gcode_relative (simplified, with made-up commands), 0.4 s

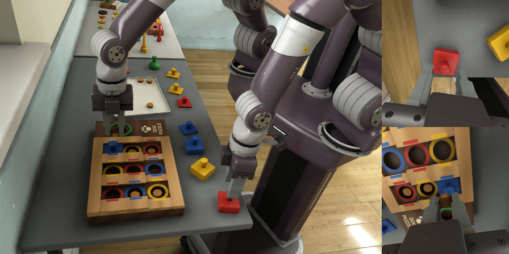R 522 -149 121, -1 -1 -100, 95 -32 -1, 23. L 318 116 78, 0 0 -100, -50 -87 0, 40. Base. Camera 701 445 603, -46 -65 -60, -86 50 12

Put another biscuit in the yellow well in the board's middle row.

T1 G91 G1 X24.4 Y56.9 Z-47.6 A0.0 B0.0 C0.0 S19.6
T2 G91 G1 X-0.1 Y0.3 Z0.0
